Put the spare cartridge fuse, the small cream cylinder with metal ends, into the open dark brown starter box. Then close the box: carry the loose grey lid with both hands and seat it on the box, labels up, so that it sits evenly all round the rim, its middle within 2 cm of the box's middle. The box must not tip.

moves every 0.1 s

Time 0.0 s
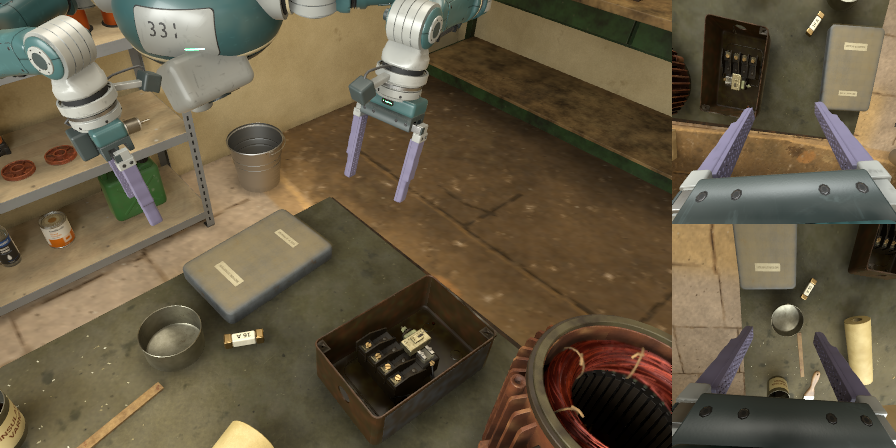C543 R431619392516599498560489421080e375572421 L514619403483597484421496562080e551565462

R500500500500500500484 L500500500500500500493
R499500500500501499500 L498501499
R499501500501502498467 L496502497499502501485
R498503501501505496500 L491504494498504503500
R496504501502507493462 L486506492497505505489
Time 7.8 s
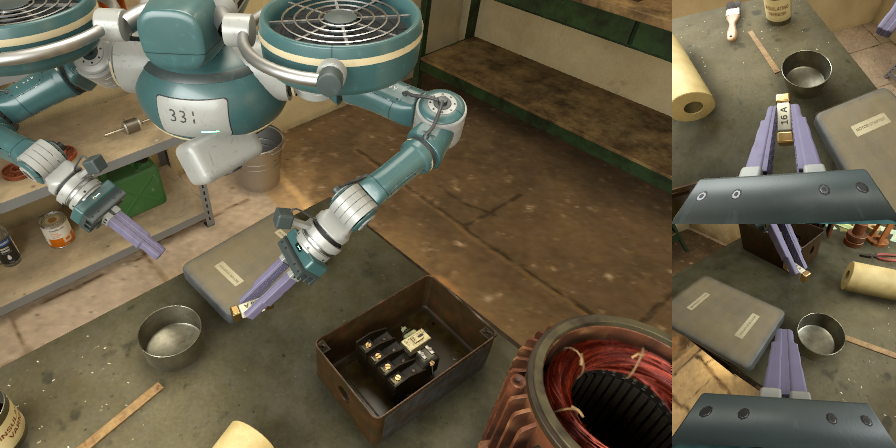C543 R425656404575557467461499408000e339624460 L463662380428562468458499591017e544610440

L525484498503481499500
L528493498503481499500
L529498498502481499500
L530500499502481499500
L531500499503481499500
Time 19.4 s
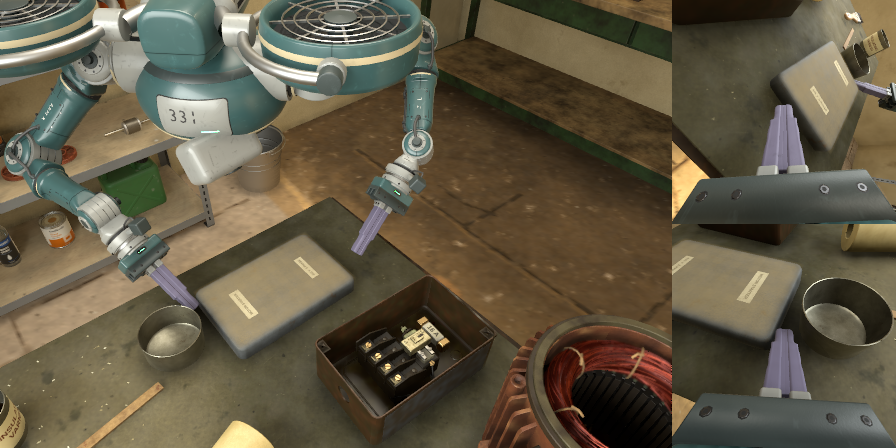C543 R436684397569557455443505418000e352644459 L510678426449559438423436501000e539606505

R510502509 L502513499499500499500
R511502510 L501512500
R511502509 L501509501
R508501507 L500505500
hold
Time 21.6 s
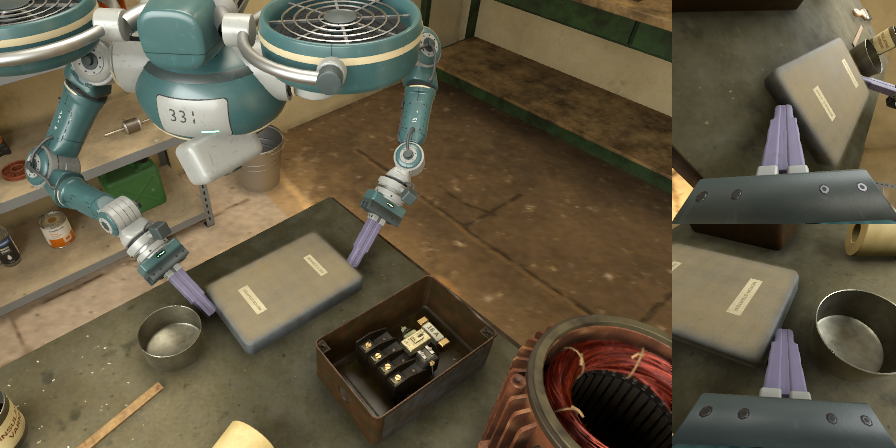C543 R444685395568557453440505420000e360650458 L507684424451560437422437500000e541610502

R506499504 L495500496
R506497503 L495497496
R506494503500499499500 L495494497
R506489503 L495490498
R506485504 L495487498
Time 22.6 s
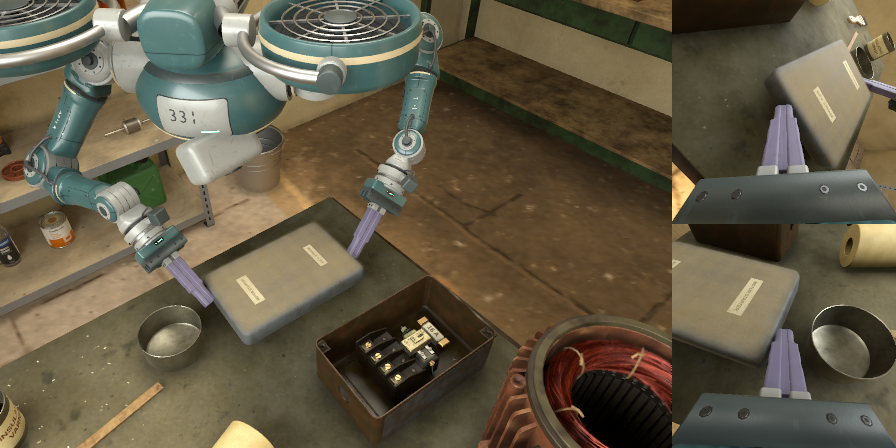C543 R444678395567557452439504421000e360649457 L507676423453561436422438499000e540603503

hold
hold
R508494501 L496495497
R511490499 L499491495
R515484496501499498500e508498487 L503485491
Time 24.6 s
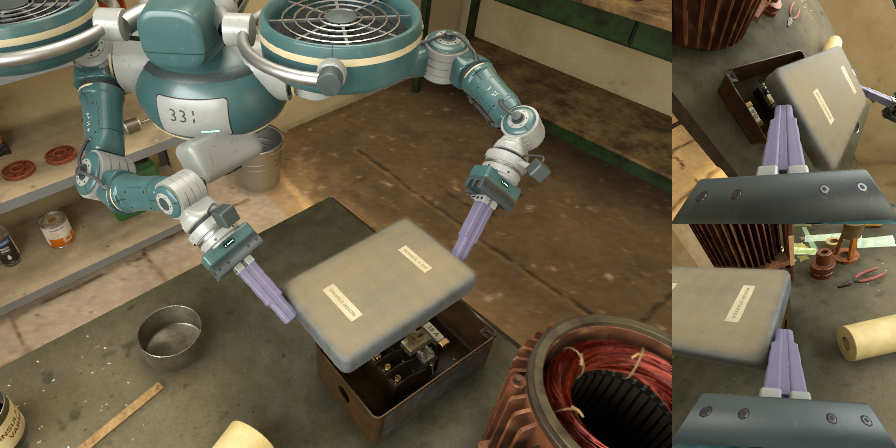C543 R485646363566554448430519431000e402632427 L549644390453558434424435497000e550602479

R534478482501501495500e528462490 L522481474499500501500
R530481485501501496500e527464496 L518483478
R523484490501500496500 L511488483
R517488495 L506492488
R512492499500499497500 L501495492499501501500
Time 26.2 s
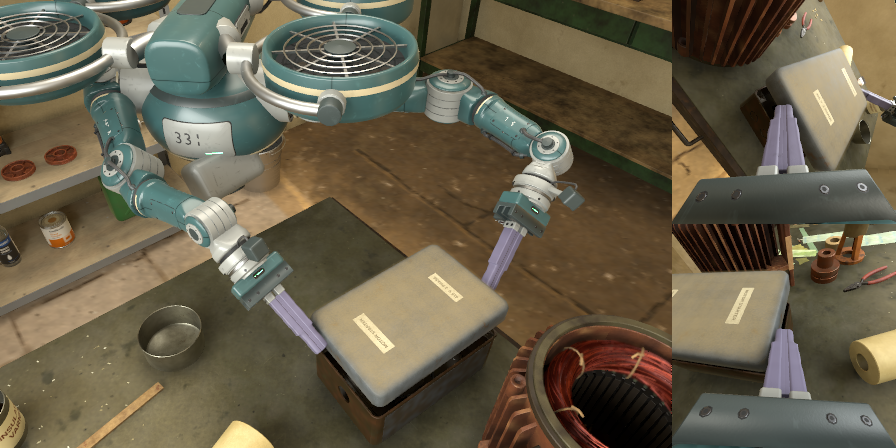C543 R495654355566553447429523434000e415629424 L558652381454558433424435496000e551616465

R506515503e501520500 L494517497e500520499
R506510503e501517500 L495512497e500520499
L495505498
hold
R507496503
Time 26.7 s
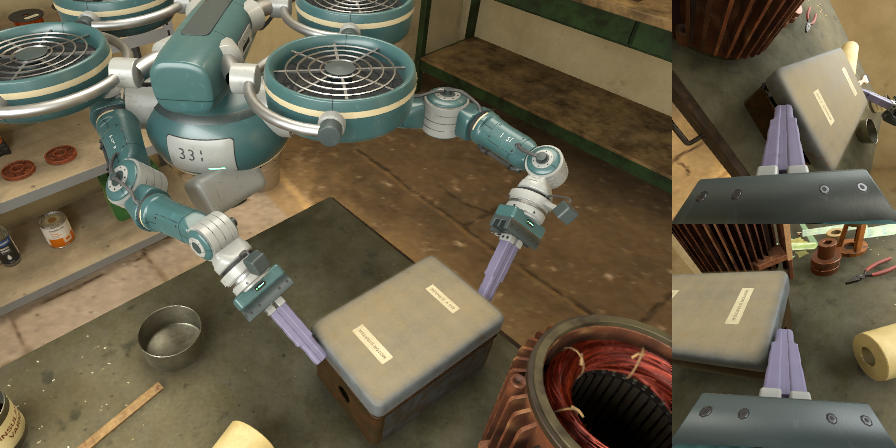C543 R495659355566553447429523434000e415635424 L558658381454558433424435496000e551623465

hold
hold
hold
L495499497499502501500
R506496504500499498500
R506497504e498497498 L495499497
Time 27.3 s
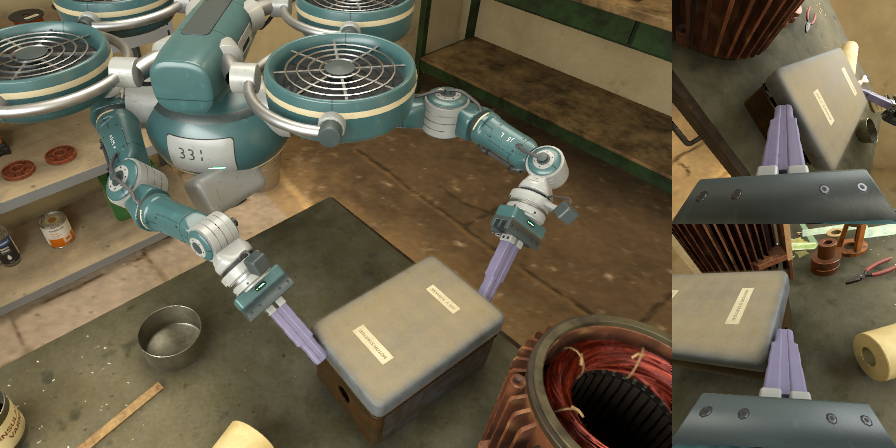C543 R495660355566553447429523434000e415635424 L558658381453558433424435497000e551623465

R507499504 L495501497499502501500
R506501504500499498500 L495503497
R507503504 L495506497
R507506504 L495509498
R507508504 L495510498
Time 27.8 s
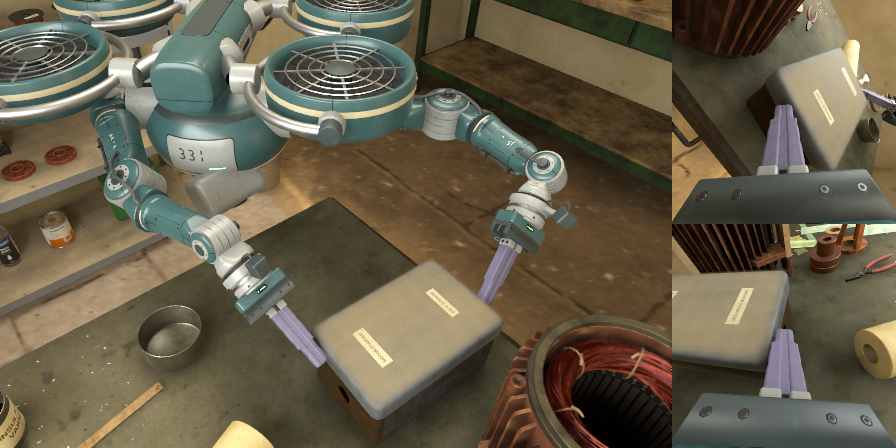C543 R495662355566553446428522434000e414636424 L558661381453557433424435497000e551624464

R506509504 L495511498
R506509504 L495511497
R506509504 L495512497
R507509504 L495511497
R507507503 L495509497
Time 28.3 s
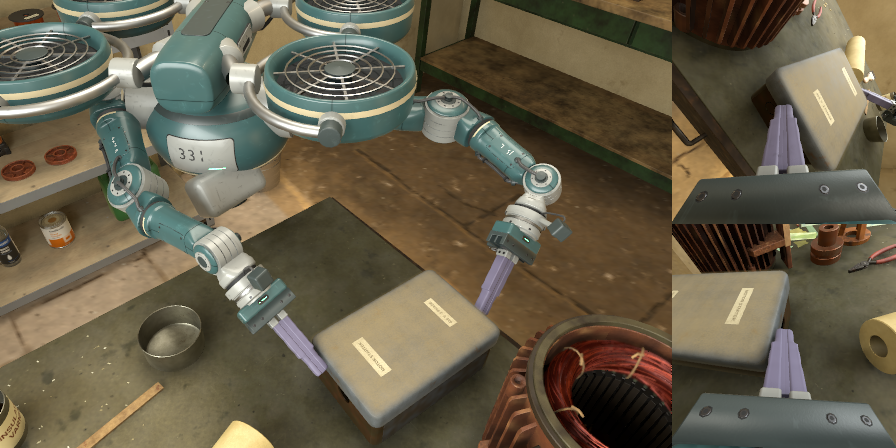C543 R495669355566553446428522434000e415639425 L559667381453557433424435497000e551624463

R507504503 L495506497
R506501504 L495503497
R506501504 L494502498
hold
hold
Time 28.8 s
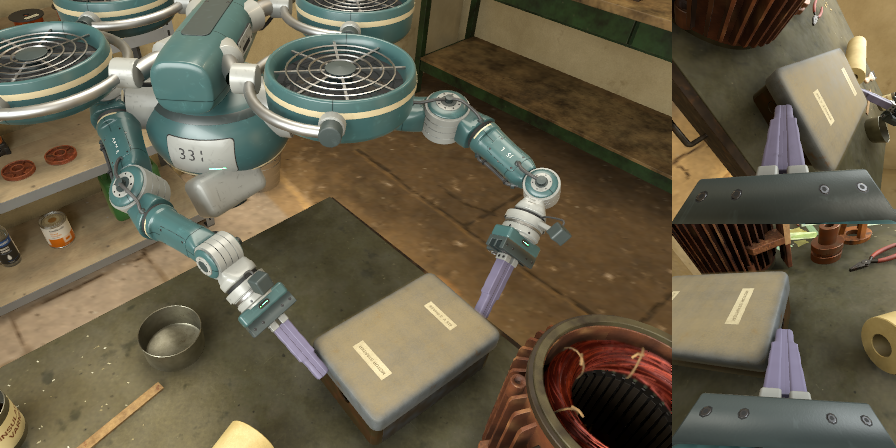C543 R495670355566552446428523434000e415639425 L559668381453557432424435498000e551624463

R504501504 L495502499
R503500503 L496502500
R501500501 L499501502
R498498500 L501500504
R494495499 L503496507
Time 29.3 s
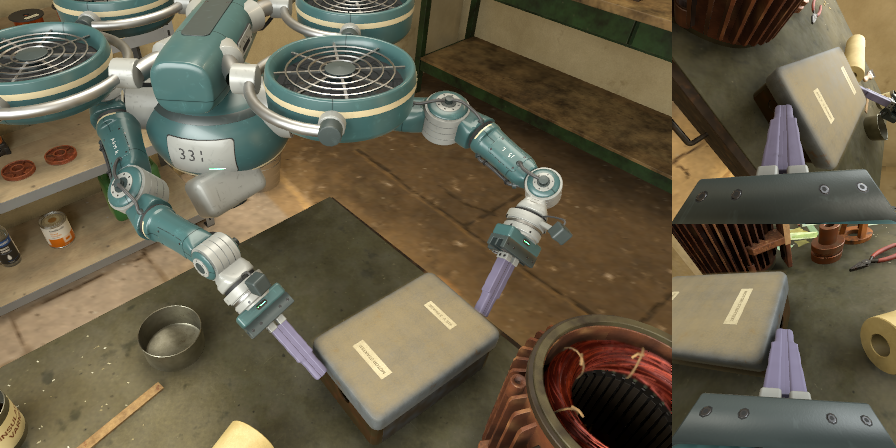C543 R495670355567552447429523434000e414639425 L559668382452557433425434499000e551624462

R491490498500500500515 L504491509500501500515
R488484500500500500500 L503484511500500500500
R487479504500500500540 L500479513500500500540
R484477508500500500540 L497476517500500500540
R482475511500500500540 L495475521500500500540
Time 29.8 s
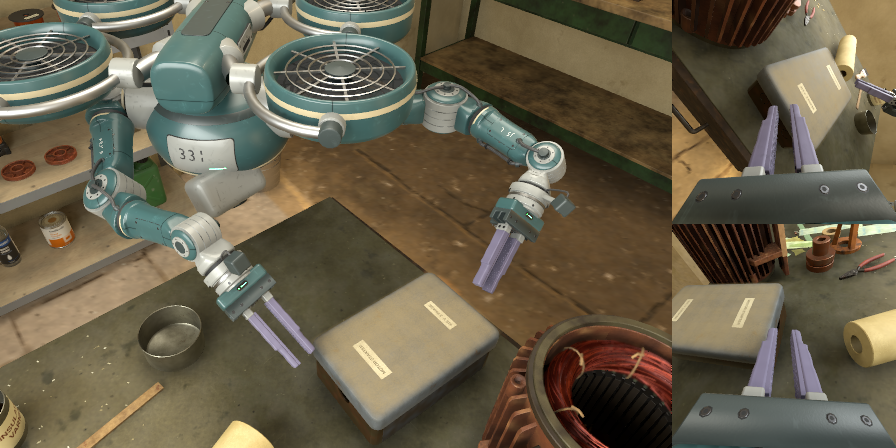C543 R487659357567552447429523433022e405639422 L559658389452557433424435499019e551623470

R479476514500500500540 L493476525500500500540
R477479515500500500540 L492479527500501500540
R478482515500500500540 L492482525500501501540
R481484513500499500536 L494484522500500501538
R487489509 L495488516
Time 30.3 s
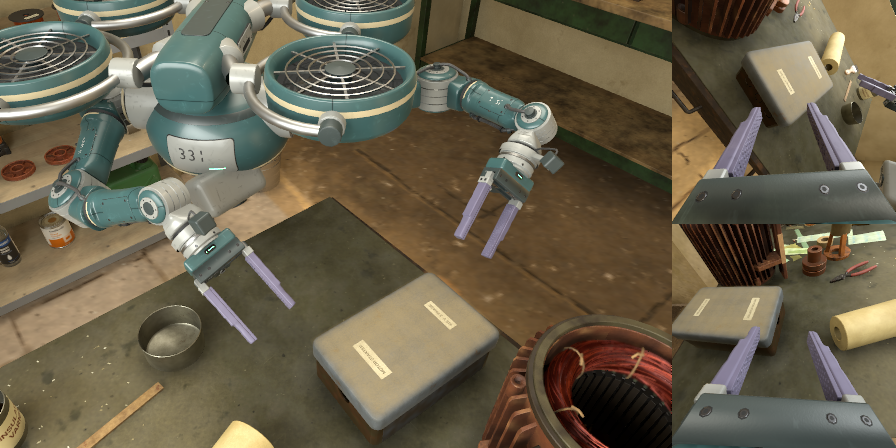C543 R477649364567552447429523433067e391638420 L556648402452557433424435498064e549620483

R492493506 L497493510
R496496503 L498497505
hold
hold
hold
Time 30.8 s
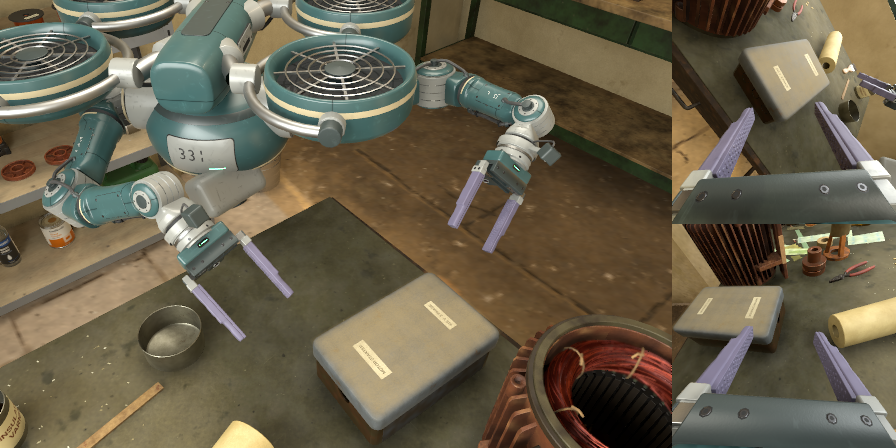C543 R475648365567552447429523433080e389638420 L555647404452557433425434499080e548620486

hold
hold
hold
hold
hold
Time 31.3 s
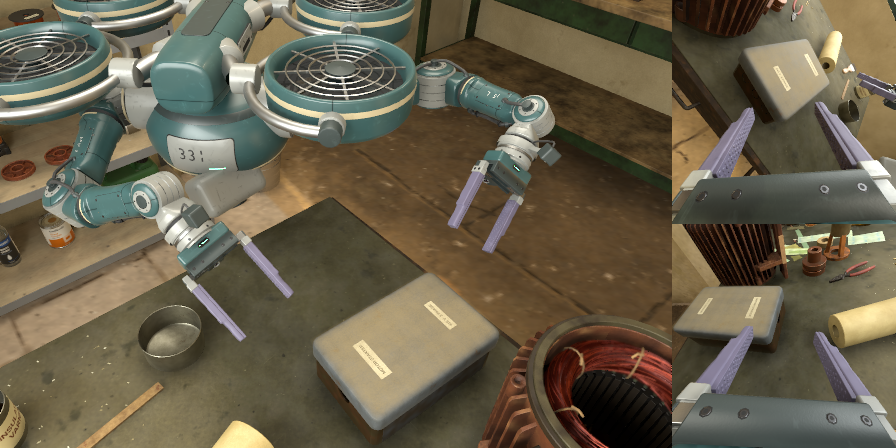C543 R475648365567552447430523433080e389638420 L555647404452557433425434499080e549620486

done
